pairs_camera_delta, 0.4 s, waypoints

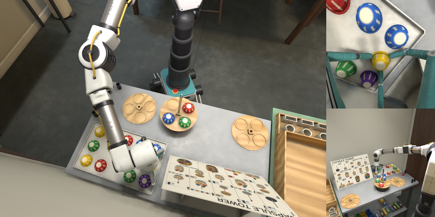R -59 269 860, 1 42 91, 96 26 -13, 50, tips 0 -31 170, 27 16 170, -28 16 170. Base. Camera 879, -1 -41 -91

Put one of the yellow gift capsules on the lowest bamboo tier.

position x=+0 y=+2 z=+4 rotation rx=-0.1 ry=+0.0 rz=+0.0 grip=-16 thumb thumb_x=+0 thumb_y=+9 thumb_z=-4 index index_x=-10 index_y=-6 index_z=-4 middle middle_x=+10 middle_y=-6 middle_z=-4 | base forward=+0 left=+0 turn_left=+0.0
